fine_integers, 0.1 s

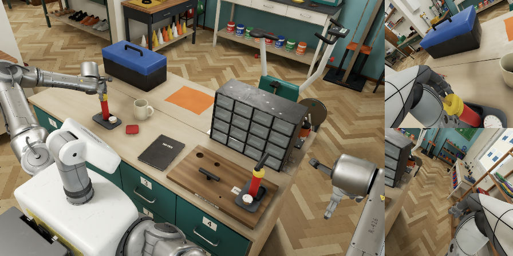R 461 -578 364, 0 0 -100, 93 -36 0, 104, tips 9 -10 133, 25 112 135, 7 113 135, -11 113 131. L 633 574 165, -1 0 -100, -78 -62 1, 37, tips 14 -25 134, 25 -78 135, 7 -77 134, -11 -47 60. Base. Camera -201 -466 1026, 67 39 -64, 54 -84 6
46119,-57850,36370,-25931,-17703,-5,10370,876,-997,13307,2488,11225,13492,651,11269,13534,-1137,11309,13134,63305,57446,16467,28280,-13615,-216,3652,1438,-2490,13379,2514,-7824,13501,663,-7701,13427,-1071,-4702,5998,0,0,0

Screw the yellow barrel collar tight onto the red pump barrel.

46224,-57812,36358,-25939,-17704,13,10370,876,-993,13308,2491,11222,13493,654,11266,13535,-1140,11305,13136,63544,57479,16176,24738,-19349,44,2168,1637,-5339,12482,2375,-6416,13181,674,-6609,13107,-1069,-4641,6037,3,-11,-3
